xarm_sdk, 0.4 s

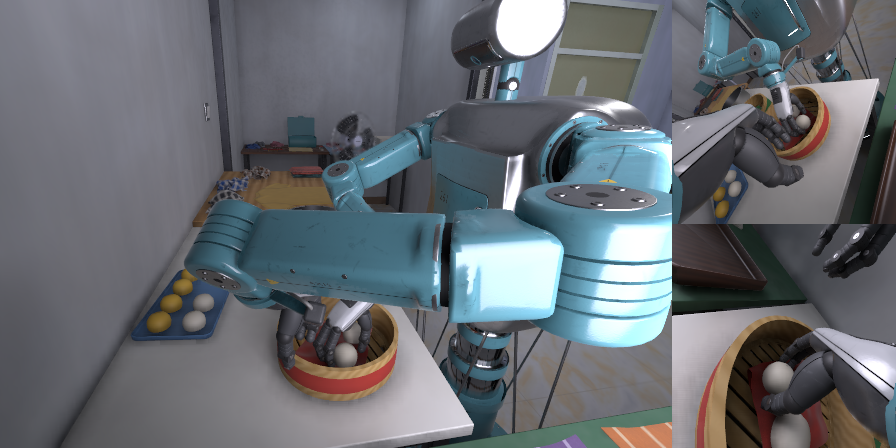R 386 114 816, 0 0 -100, 94 35 0, 56, tips 15 11 125, 21 83 125, 4 82 125. L 486 230 948, 0 0 -100, 50 87 0, 40, tips 15 -20 124, 21 -75 125, 4 -75 125. Base. Camera 510 601 1274, -18 -92 -36, -98 18 3
right.set_servo_cartesian([386.3, 114.3, 816.0, 179.9, 0.0, 110.7])
right.set_gripper_position(498)
right.move_thumb(15.1, 11.1, 124.6)
right.move_index(21.0, 82.5, 125.0)
right.move_middle(3.7, 82.2, 125.1)
left.set_servo_cartesian([485.5, 230.0, 948.1, 179.9, 0.2, 149.9])
left.set_gripper_position(355)
left.move_thumb(14.8, -19.5, 124.4)
left.move_index(21.1, -74.7, 125.0)
left.move_middle(4.1, -74.7, 125.5)
base.move(0.0, 0.0, 0.0)

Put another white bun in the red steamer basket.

right.set_servo_cartesian([387.3, 113.6, 847.6, 179.9, 0.0, 110.7])
right.set_gripper_position(501)
right.move_thumb(15.3, 11.5, 124.2)
right.move_index(20.9, 82.0, 125.0)
right.move_middle(4.7, 83.3, 125.1)
left.set_gripper_position(358)
left.move_thumb(15.0, -19.3, 124.4)
left.move_index(21.1, -74.8, 125.0)
base.move(-0.1, 0.0, 0.0)
